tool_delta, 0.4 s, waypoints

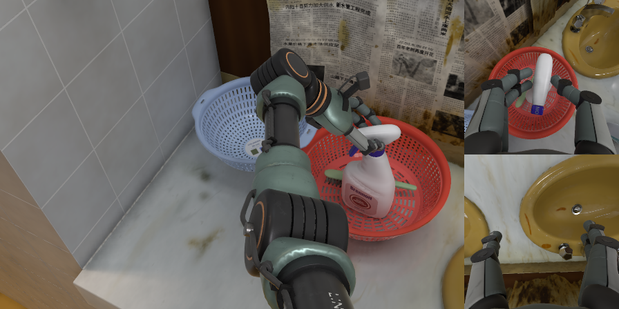R 699 769 207, 0 100 0, -87 0 50, 126, tips 0 -75 146, 12 74 147, -12 74 147. L 163 753 646, 67 74 9, 14 0 -99, 29, tips 0 23 146, 12 -23 147, -12 -23 147. Camera 982, -9 77 64, 99 11 0

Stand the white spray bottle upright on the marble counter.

R500500500500500500500 L500500500500500500478t500496500i500506500m500508500
